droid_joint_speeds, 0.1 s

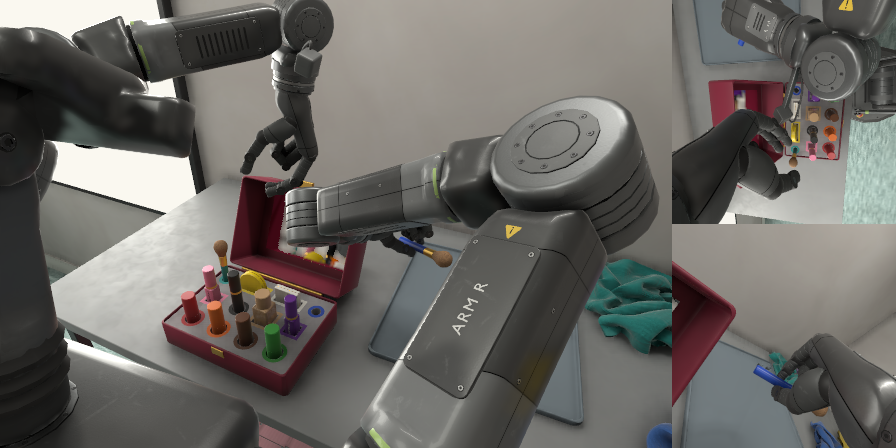R joints 143 21 -125 116 61 -100 116, 559 -189 171, 33 -42 -84, 74 -43 51, 2, tips 15 35 124, 16 58 125, 7 45 63, -10 43 55, -22 42 51. L joints 146 -1 -118 53 138 -107 -12, 485 44 290, -39 63 -68, -35 58 74, 33, tips 15 -23 124, 24 -71 125, 6 -71 125, -10 -40 66, -21 -39 59. Torso joints 144. Base. Camera -7 -254 559, 80 29 -53, 34 -94 0

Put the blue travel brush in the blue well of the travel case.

[0.14, -0.20, 0.16, 0.26, -0.04, -0.01, -0.35, 1.00, 0.000, 0.000, 0.000, 0.000, 0.000, 0.000, 0.000, 0.000, 0.000, 0.000, 0.000, 0.000, 0.000, 0.000, 0.000, 0.08, 0.01, -0.12, -0.03, -0.09, 0.01, 0.56, 0.66, 0.000, 0.000, 0.000, 0.000, 0.000, 0.000, 0.000, 0.000, 0.000, 0.000, 0.000, 0.000, 0.000, 0.000, 0.000, 0.000, 0.000, 0.000, 0.00]
